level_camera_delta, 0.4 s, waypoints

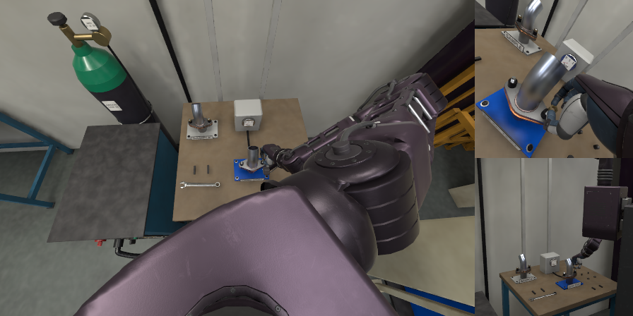R 101 638 275, -18 98 -5, -25 0 97, 4, tips 14 26 91, 16 48 92, 5 37 56, -8 35 51, -18 34 46. Base. Head -32 66. Camera 735, 0 91 41, 100 0 0

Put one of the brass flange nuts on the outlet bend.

R499504500500501501496t501504498i500497498m500500501r500500500l500500501 B500500500 E501500
